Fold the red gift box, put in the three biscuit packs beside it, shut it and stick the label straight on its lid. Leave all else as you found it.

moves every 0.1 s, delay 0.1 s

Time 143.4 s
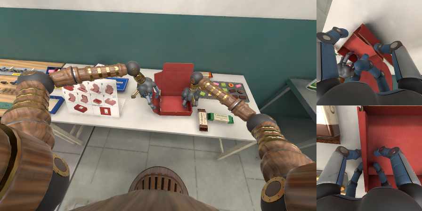C555 R560699399501600501431500572044t500468678i532500679m499532679r469500679e618624312 L487667390540591503409541497028t500533680i589500679m500485679r526500613e373584337 E505555

Rm498511504r500501500
hold
Rm499510504
Ri519496506m500510504
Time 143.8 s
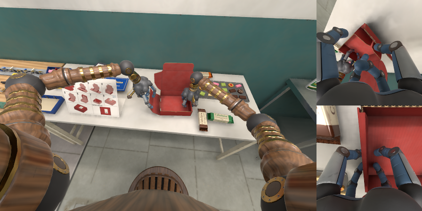C555 R559699399501600501430500572045t500468679i533499679m499533679r468500679e618623312 L484664389543590503410543495028t500533680i589500679m500485679r526500613e367583332 E505555

Ri518496506
hold
Rm500509504 L500500499
hold
Ri517496506m501509504
Rm501509503
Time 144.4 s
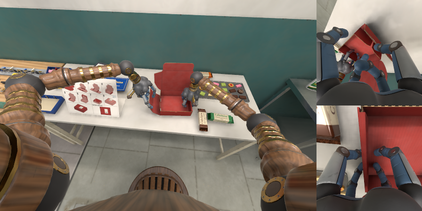C555 R559699399501600501430500572045t500468679i533499679m499533679r468500679e618623312 L483664389543590503410543495028t500533680i589500679m500485679r526500613e366583332 E505555

Ri517497506
Rm501508503 L488503496500498502500
Ri516497506m502508503r500500499 L470508490501494505500
L465516490502492504500
Rm502507503 L472525494502492501500e485511481
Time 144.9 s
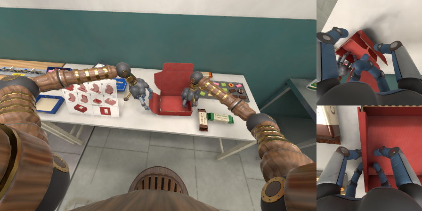C555 R559699399500600500430500572045t500468679i533499679m499533679r468500679e618623312 L475667386538592507408539490028t500533680i589500679m500485679r526500613e362582329 E505555

Rt500500499r501500500 L488533497502493499500e493519486
Ri516497506m503507503 L505536498502495497500e501527491
Rm503506503 L518527498504496493500e503532490
Ri515498506 L526513497507496489500e500534484
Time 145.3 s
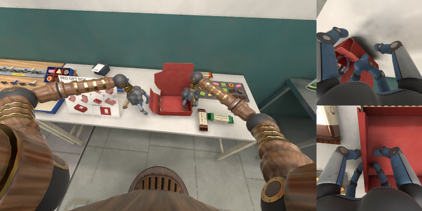C555 R560699399501600500430500572045t500468678i533499679m499533679r468500679e618623313 L472681385541590513411543483028t500533680i589500679m500486679r526500613e359591322 E505555

Rm504506503 L528506495509495486500e498538476
L527503495509494485500m500499500
L527501495509493485500
Rt500501501 L527500495509493486500m500498500
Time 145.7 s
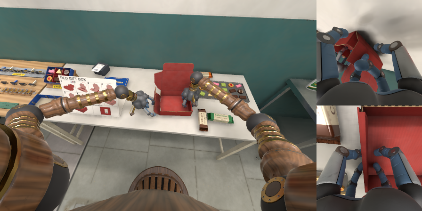C555 R560699399501600500431500572045t500468678i533499679m499533679r468500679e618623313 L484683384557578528423562483027t500533680i589500679m500486678r526500613e358607312 E505555

Rm505505503 L525499496509493489500m501497501
Ri514499506r501500501 L522499499508493492500m502495503
L518499504506494496500m503494504
Ri514499505 L514500509504496499500
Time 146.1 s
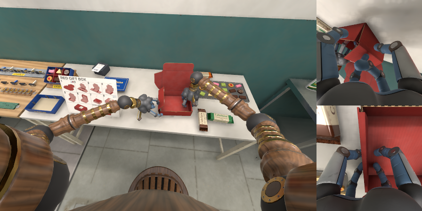C555 R560699399501600500431500572045t500468679i533499679m499533679r468500679e618623313 L494682384564564542435575484028t500533680i589500679m501485679r526500613e362627298 E505555

Rm506504502 L513500510
Ri513499505r501500499 L513500509m499499501
Rt500500499 L513502506497501503500m497501500
Rm506504502 L514504504493503507500m497503498
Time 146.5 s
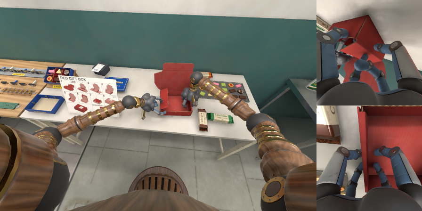C555 R560699399501600501431500572045t500468679i533499679m499533679r469500679e618623313 L499682388563563545436575484030t500533680i590500679m501484680r526500613e368633298 E505555

Ri512500505 L514505504489503513500i500499499m497503497e521484545
Rm506503502 L512507504486502519500m500503498e530478555
Ri511500505 L511508503484501522500m502500500
Rr500501499 L510510503484500524500m505497502
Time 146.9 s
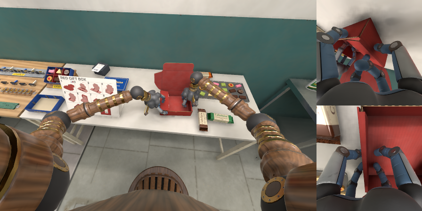C555 R560699399501600501431500572045t500468679i533499679m499533679r469500679e618623313 L503685389549582530421556476026t500533680i590500679m497487677r526500613e376625316 E505555

Rm507503502 L509512502484498526500m508496503
L508512501485497526500m508497503
Ri510501505m507502502 L508513500487495526500
L507514500488494527500m500503500e571477537
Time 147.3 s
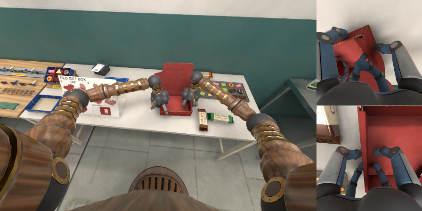C555 R559699399501600500431500572045t500468679i534499679m499533679r468500678e617623313 L505690389515598510408518464032t500533680i590499678m506482681r526500613e396612340 E505555

Ri509501505 L505515500490494526500m493507497e572481529
L504515501493494524500m490508496
Rr500500501 L503511500496495517500m490504497
Ri508502505 L500506500m496498499
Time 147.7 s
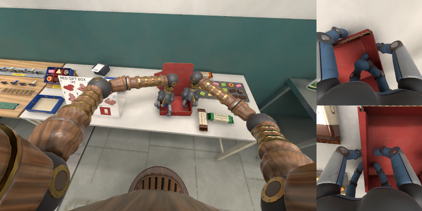C555 R559699399500600501431500572045t500468679i534499679m499533679r468500678e617623312 L506696389479598496412480456028t500536681i590499678m502488678r526500613e424605352 E505555

Rm507501501 Lm495494501
L498502500i500501501m494491503
Lt500494498m493495503
Ri509501505 Lt500490500m495506499
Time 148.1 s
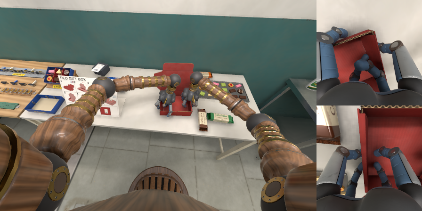C555 R559699399501600500430500572044t500468678i532500679m503532679r468500679e617623313 L506697389476597495414477455033t500536680i590500679m499483678r526500613e430605353 E505555

Rt500500501m503502502 Lm497510497
Rm501502502r501500499 Lt500490500i499499500
Rm500503502 Li498499499m498509496
Rm499503502
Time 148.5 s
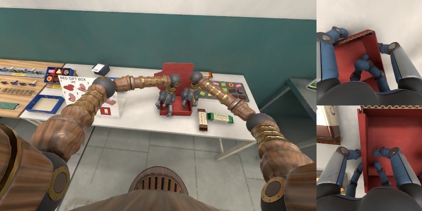C555 R559699399501600500430500572043t500468679i532500679m504531679r468500679e617623313 L506697389476597495414477455030t500534683i590500679m499485680r526500613e430605353 E505555

hold
Rt500500499m498504502 Lm498508497
Rm497504502
Rm496504502r502500499
Rt500501500i511501506
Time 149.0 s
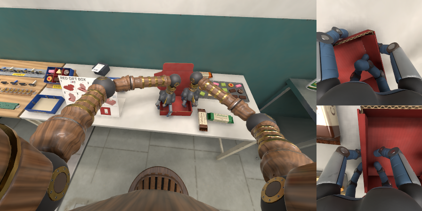C555 R559699399501600500430500571043t500468679i531500679m504531678r467500679e617623313 L506697389476597495414477455029t500534684i589500678m499485680r526500613e430605353 E505555

Rm495505503
Rm495505503
Rm494505503
Ri512500506 L496500500499500499500
Rm493505502r503501499 L492498500499500497500
Rt500501499i513500505m492505502 L488498500500500497500i501500501
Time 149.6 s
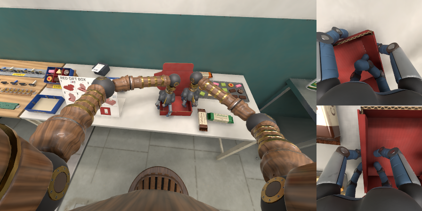C555 R559699399500600500430500571043t500468679i531500679m503531678r467499679e617623313 L505697389477597495413477456029t500532683i589500678m499484681r526500613e429605353 E505555

Rm492506502 L486499501t500495499m498511495
Rm493505503 L486500501t500498500m496514493r499502501
Rt500501500i513499506m493505503 L487502500t500495500m496513494r498503503
Rt500500501 L489503500r497504504
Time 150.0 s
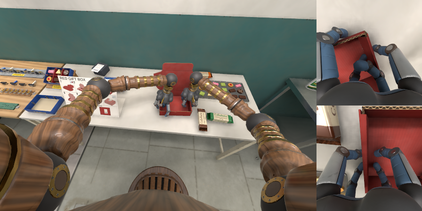C555 R558699399500600500430500571043t500469678i532501678m499532678r469500678e617623313 L502696389480598496412480457029t500527682i590500679m502478683r527499612e423605352 E505555

Ri512498506 Lr496504505
Rm497506503
Ri512497506r499500501
Rm499506504 Lr500498502
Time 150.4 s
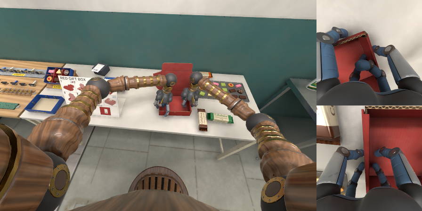C555 R558699399500600500430500572043t500469679i532502679m497531678r470500678e617623313 L501696389479598496412480457026t500523682i590500679m502477684r525502612e422605352 E505555

Ri512496506m500506504 Lt500496499r501496503
Lt500494499r501496504
Rm500508504 Lt500494499r500495505
Ri513496506m500509504 Lt500494499r499497505
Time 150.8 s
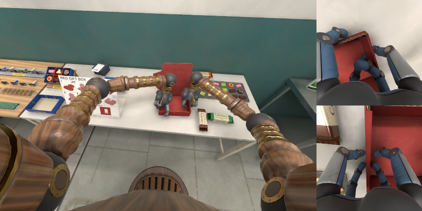C555 R559699399500600500430500572041t500469679i531501678m498529678r469500679e617623313 L501696389479598496412480456024t500522683i590500679m502478683r527499614e422605352 E505555

Ri513495506m500510504 Lr498499504
Lt500484493m497505497r496503502
Ri514495506m501511504 Lt500474485m498514493r496505501
Lt500473484r495505502
Ri514494506m501512504 Lt500473484r495504502
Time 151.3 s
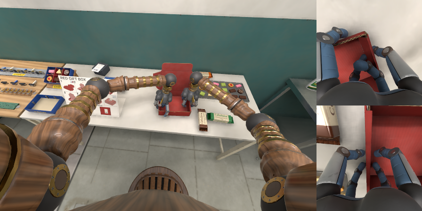C555 R559699399500600500430500572041t500469679i531501679m499529678r469500679e617623313 L501696389479598496412479456023t500520683i590500679m502477683r526498613e422605352 E505555

Lt500474484r495504504
Ri514493506m502512504 Lt500474483r496505506
Rm502512504 Lr498505510
Ri514492506m502513504
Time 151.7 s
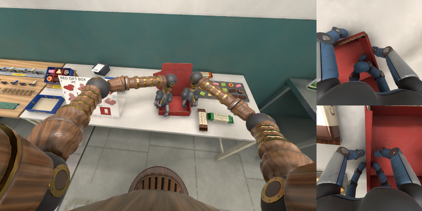C555 R559699399501600500430501572042t500469679i531502679m499530678r469500679e617623313 L501696389478597497412479457022t500519682i590500679m502477683r524499610e423605352 E505555

Ri514492506
hold
Ri514491506
hold
Rm502510505
Ri514491506
L498505501
Ri514491506 L498508501
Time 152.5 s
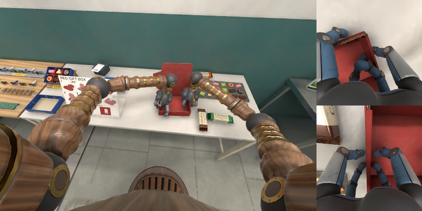C555 R559699399500600500431500572044t500469679i532501679m500533679r469500679e617623313 L501696389477597497412478457022t500519682i590500679m502477683r526499613e423605352 E505555

L498511501r500501500
Ri514490506m502510504 L497514501r500502501
L497516500
Rm502509504 L498517499m497514494r497504505
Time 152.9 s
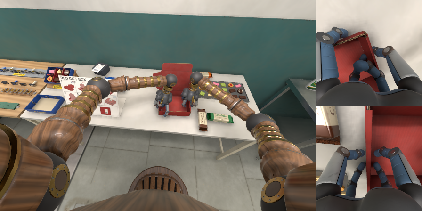C555 R559699400501600501431500572044t500469679i532501679m500533679r469500679e617624314 L501696390477597497412478457020t500518681i590500679m503478683r527499610e423605353 E505555

Li500501500r496505508
hold
Ri514489506
Ri514489505
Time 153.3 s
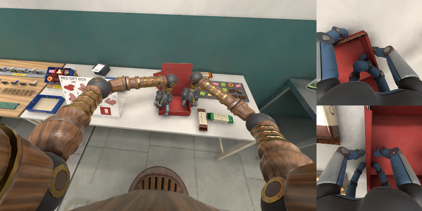C555 R559699400500600501431500572044t500469679i532501679m500532679r469500679e617624314 L501696391477597498412478457019t500519681i590500679m504479683r528500610e424605353 E505555

hold
Rm502509503 L498514498i500499500r497500505
L498510498r495501507e495503498
Ri514489505m502509503 L498507498m498514493
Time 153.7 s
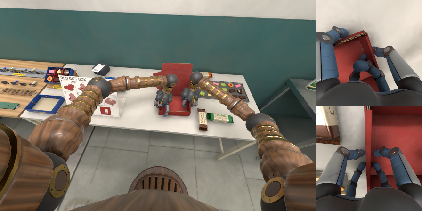C555 R559699400500600500431500572044t500469679i532501679m500532679r469500679e617623314 L501696390476597498413478457019t500518681i590500679m503479683r528499610e424605353 E505555

Ri514489505 L498503499m498514493r496502508
Rm502509504 L499502499r496504509
L499502499r496505511
Rm502509504
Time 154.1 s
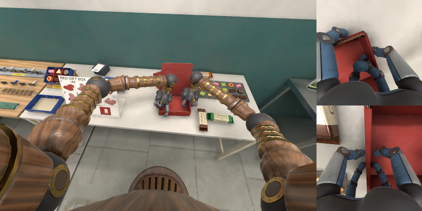C555 R559699399500600500431500572043t500469679i532500679m500532679r469500679e617623313 L501696389477597497412478457020t500518681i590500679m503478683r527499610e423604352 E505555

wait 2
Lt500482492m497513494r497502502
Lm496514493r496502504
Ri513489506 Lr495503504
Lr495504506
Lr496505508
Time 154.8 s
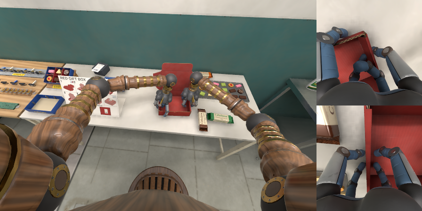C555 R559699399500600500431500572044t500469679i532500679m500532679r469500679e617623313 L501696389478597497412478457020t500518682i590500679m503478683r527499610e423604352 E505555

Lr496505511
Lm496513494r496504512
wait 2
L498507499
L498512499
L498515499r499499502
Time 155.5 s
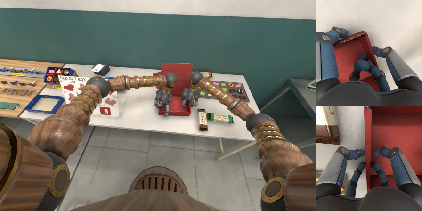C555 R559699399500600500431500572044t500469679i532500679m500532679r469500679e617623313 L501696389477597497412478457020t500519682i590500679m503479682r527501612e423604352 E505555

Ri514488505 L499519499m496513494r498498504
L500521499t500482491r498497506
L501523498t500482492i499500500r496497511
Rm503508504 L501523498i498500500m497511494
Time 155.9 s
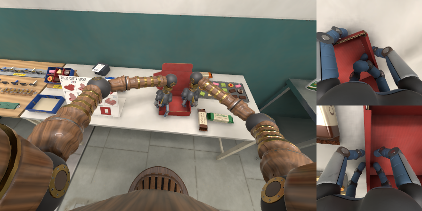C555 R559700400501600501431500572044t500469679i531500679m499532679r469500679e617624314 L501696391477597498413479456014t500518682i591500679m502484680r528500609e424605353 E505555

L502523498i497500500m497509495r496498511
hold
hold
hold
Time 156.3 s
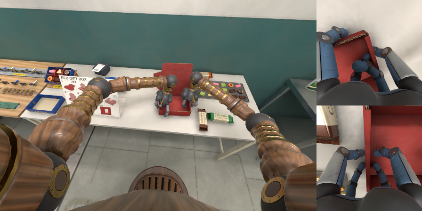C555 R559699400501600501431500572043t500469679i531500679m499531679r469500679e617624314 L501697391477597499413479456007t500518683i590501679m500491677r529499610e425605353 E505555

L502519497
Rm504509504
Lt500506500i500499501m500494501r495502505
Lt500508500i500498501r494503503
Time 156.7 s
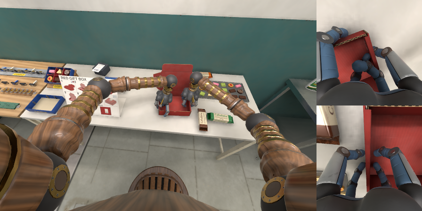C555 R559699400501600501431500572043t500469679i532500679m500531679r469500679e617624314 L501698391477597499413479456007t500518683i590501679m500492677r529499610e425605353 E505555

Lt500508500i499497501r494504503
Lt500508499i497496501m500494501r495501505
Ri514488505m503509503 Lt500508499i494495501m500494501r496497509
Rm502509503 Lt500508498i492494500m500494500r497496512
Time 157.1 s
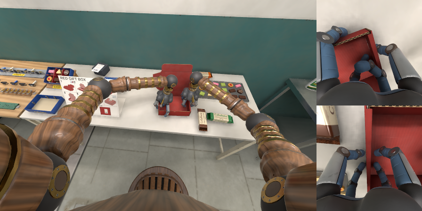C555 R559699400500600501431500572044t500469679i533500679m501532679r469500679e617623314 L502698391478598499412480456026t500530683i592501679m500485678r526504607e425605352 E505555

Ri513488505 Lt500508498i493493500m500494500r497496512
hold
hold
hold
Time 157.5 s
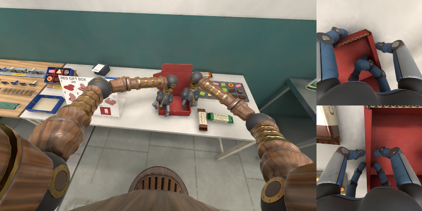C555 R559699400500600501431500572044t500469679i532500679m500532679r469500679e617624314 L502698391478597499412480456041t500539681i590499679m500478678r527502611e425605353 E505555

hold
R501507496i513487505 L496509498
R501499496m502508503 L496500498
R500490495e503493503 L497490497
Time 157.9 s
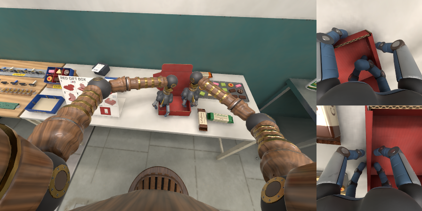C555 R559699399501600500431501572047t500469679i534496680m501535680r469500679e617623313 L502697390478597499413479456042t500539681i589497679m500478678r526501613e424605352 E505555

R500480494i510493503m500503501e506489503 L497479496t500501501i502506500m500499499r499499499
R499470494i497505499m498495498 L497469495i505509499e495485505
R499465494i490510496m498493497 L498465494t500500501i504506500r502500496
R498466495i489511496 L499467495t500496499i501500500m500498501
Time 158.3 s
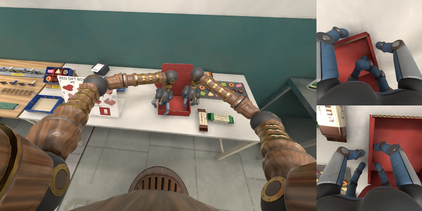C555 R559689396503600500430502572049t500469679i542491683m501537681r469500679e620620312 L501687387479598496413479456043t500540681i590502679m500477677r525500614e420602351 E505555

R499471497i492507497m499496499 L500471497t500494498
R500483498 L499483498t500494498m500499502
R499495499i498501499m500499500 Li500499500
Lt500498499m500500501
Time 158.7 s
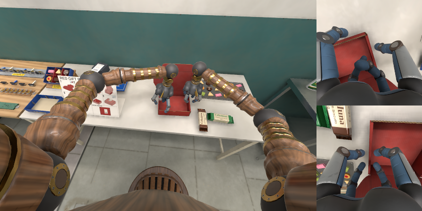C555 R559679395503600500430502572044t500468679i532500679m500532679r469500679e622616313 L501677386479598495413479456039t500534680i590501679m500475678r526500613e418597353 E505555

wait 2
Lt500499500
hold
R498500499
L498500499
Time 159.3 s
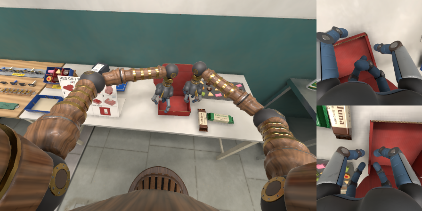C555 R559679395503600500430502572044t500468679i532500679m500532679r469500679e622616313 L501677386479598495413479456037t500532679i590500679m500475679r526500613e418597353 E505555

hold
L499500499
hold
R506499495t500495500i505500500m500505500r495500500 L493498499500503498500t500513500i455500500m500480500r465500549
R518496488500501500500t500489500i511500500m500510500r489500500 L482493499500508494500r438500563e472496495
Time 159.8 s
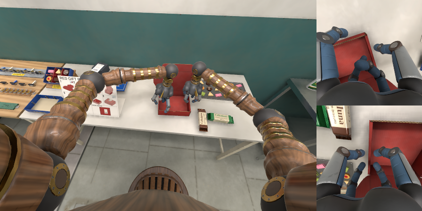C555 R559679395503600500430502572044t500468679i532500679m500532679r469500679e622616313 L501677386479598495413479456037t500532679i590500679m500475679r526500613e418597353 E505555

R531492481500503501500t500485500i515500500m500515500r484500500e522500479 L470488500501513490500
R541490475500503501500t500483499i518500500m500518500r482500500e528500471 L461484500501518487500i485500498
R547490473500504501500t500483499i519500500m500519500r481500500e529501466 L456483499500521485500r477501508
R549491472500504501500t500482500i519500500m500519500r481500500e527501464 L454482500500521485500
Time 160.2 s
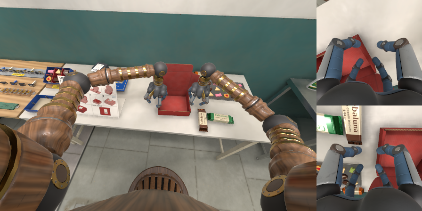C555 R572676388502600500432501574073t500453679i545500679m500546679r454500679e631617303 L490673386492600499404492473069t500545679i547500679m500456679r468499675e398595347 E505555

R550493472499504500500t500483500i518500500m500518500r482500500e525500463 L459484502501519487500
R550496472499504500500t500488500e523500463 L469488501501514490500
R550499473499504501500e520500462 L482493501500509494500
R550501473499504501500i503500500e518500462 L493498500
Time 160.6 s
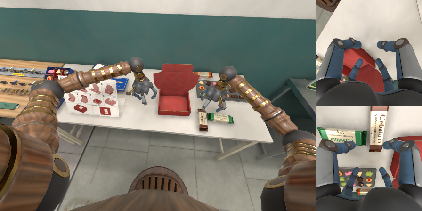C555 R594673376501600501437500578115t500432679i567500679m500567679r433500679e644617285 L473666387512599500401512501070t500545679i545500679m500456679r456500679e375595335 E505555

R546510475499503500500e513503464
R539524478500503500500e506508468
R526531485
R510531493
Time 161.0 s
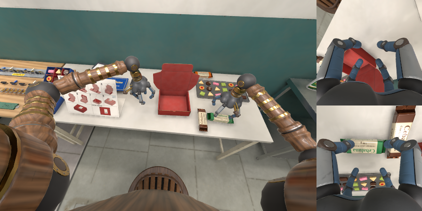C555 R614679366500600501441499581119t500430679i569500679m500569679r431500679e650619268 L471665387514599499401514505070t500545679i545500679m500456679r456500679e372595333 E505555

R500522498 L498500499500500499500
R498509499
hold
R499499499500501500500
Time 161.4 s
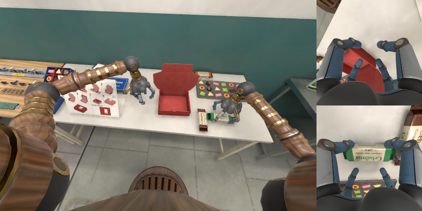C555 R617689364500600500442500581119t500430679i569500679m500569679r431500679e648623264 L471666387514599499401514505070t500545679i545500679m500456679r456500679e372595333 E505555

hold
hold
hold
hold
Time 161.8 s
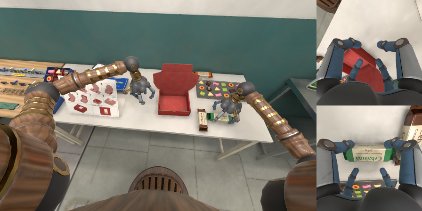C555 R617689364500600500442500582119t500430679i569500679m500569679r431500679e648623264 L471666387514599499401514505070t500545679i545500679m500456679r456500679e372595333 E505555

R499498500
hold
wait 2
R500503498t500506500i494500500m500494500r506500500
R500508498t500511500i489500500m500489500r511500500
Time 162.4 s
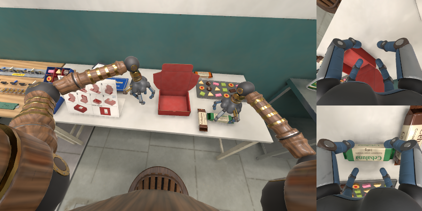C555 R617688365500600500442500582119t500430679i569500679m500569679r431500679e648623265 L471666387514599499401514505070t500545679i545500679m500456679r456500679e372595333 E505555

R500512498t500512500i488500500m500488500r512500500
R500513499t500512500i488500500m500488500r512500500
R500510499t500512500i488500500m500488500r512500500
R500506499t500499500i488500500m500487500r513500500
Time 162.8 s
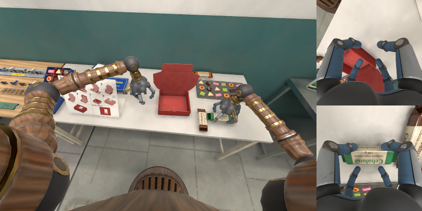C555 R617693364499600500442500582095t500443679i558500679m500557679r443500679e647625264 L471666387514599499401514505070t500545679i545500679m500456679r456500679e372595333 E505555

Ri488500500m500487500r513500500
Rt500503499i497501499m501497499r503499499
Rt500510498i493502497m501494497r506499497
Rt500514497i488502495m502489495r510499495
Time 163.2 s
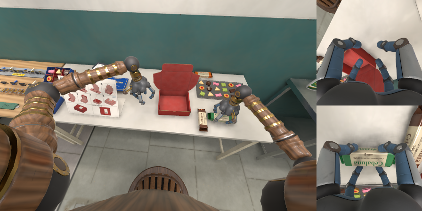C555 R617695364499600500442499582084t500444679i550498680m498548680r453501680e647626263 L471666387514599499401514505070t500545679i545500679m500456679r456500679e373595333 E505555

Ri487501496m502487495r512498495
R499499499t500508498
Ri489503496
Ri489504497
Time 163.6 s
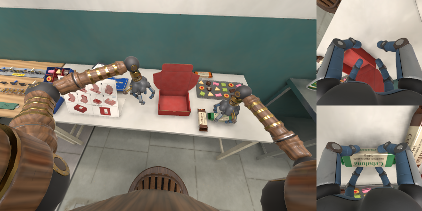C555 R617695364500600500442500582077t500450678i548498678m498547678r454502678e646626263 L471666387514599499401514505070t500545679i545500679m500456679r456500679e372595333 E505555

Rm502490497
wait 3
Rt500508498i489505497
hold
hold
R499495499
R499491499
